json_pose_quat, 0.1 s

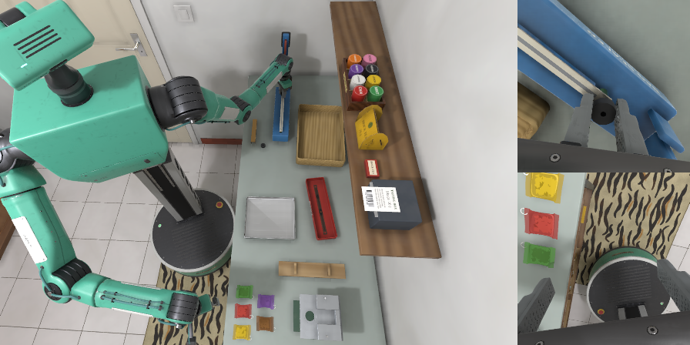R 571 72 195, 0 0 -100, 0 -100 0, 110. L -319 752 99, 0 1 -100, -100 -9 0, 23. Base. Camera 678 285 1229, -45 13 -88, 35 94 -4
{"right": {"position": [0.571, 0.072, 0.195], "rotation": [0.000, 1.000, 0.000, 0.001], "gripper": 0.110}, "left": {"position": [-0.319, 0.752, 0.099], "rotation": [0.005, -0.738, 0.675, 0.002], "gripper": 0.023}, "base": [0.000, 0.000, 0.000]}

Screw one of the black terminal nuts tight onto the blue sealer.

{"right": {"position": [0.570, 0.074, 0.195], "rotation": [0.001, 1.000, 0.000, 0.002]}, "left": {"position": [-0.319, 0.752, 0.092], "rotation": [0.005, -0.738, 0.674, -0.001], "gripper": 0.000}}
